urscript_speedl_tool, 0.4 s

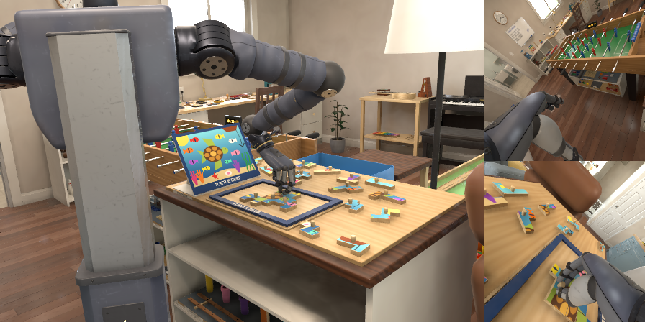R 109 427 1244, -1 100 -2, 75 0 -66, 5, tips 15 36 125, 24 56 125, 6 56 126, -10 40 63, -21 39 57. L -582 86 1373, 0 100 0, 16 0 -99, 96, tips 15 12 123, 21 -106 124, 4 -106 125, -13 -107 122, -28 -104 102. Base. Camera 473, -1 25 97, 100 5 0

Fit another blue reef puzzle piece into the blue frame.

speedl(in_tool([0.006, 0.003, -0.036, 0.00, 0.00, -0.02]), a=5) # right
rq_move(216) # right
set_thumb([0.000, -0.016, 0.000]) # right
set_index([-0.001, 0.019, -0.001]) # right
set_middle([-0.001, 0.014, 0.002]) # right
set_ring([0.000, 0.000, 0.000]) # right
set_little([0.000, 0.000, 0.000]) # right
speedl(in_tool([0.000, 0.000, 0.000, 0.00, 0.00, 0.00]), a=5) # left
rq_move(0) # left
set_thumb([0.000, 0.000, 0.000]) # left
set_index([0.000, 0.000, 0.000]) # left
set_middle([0.000, 0.000, 0.000]) # left
set_ring([0.000, 0.000, 0.000]) # left
set_little([0.000, 0.000, 0.000]) # left
set_base([0.000, 0.000, 0.000])
